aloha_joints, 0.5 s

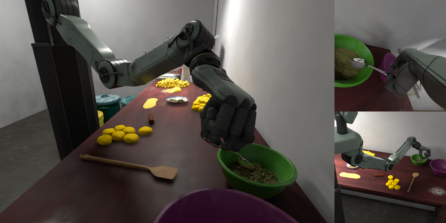R joints -15 50 65 -31 -76 14, 865 103 128, 11 -34 -94, 98 -12 15, 0, tips 23 42 129, 25 64 131, 8 52 82, -13 50 73. Torso joints 544. Camera 1042 -155 316, -75 56 -34, 60 80 -1
[-0.270, 0.864, 1.134, -0.549, -1.329, 0.246, 0.00, 0.023, 0.042, 0.129, 0.025, 0.064, 0.131, 0.008, 0.052, 0.082, -0.013, 0.050, 0.073, 0.544]

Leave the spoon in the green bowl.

[-0.271, 0.848, 1.134, -0.534, -1.301, 0.266, 0.00, 0.023, 0.048, 0.127, 0.026, 0.059, 0.128, 0.008, 0.052, 0.083, -0.013, 0.050, 0.074, 0.544]
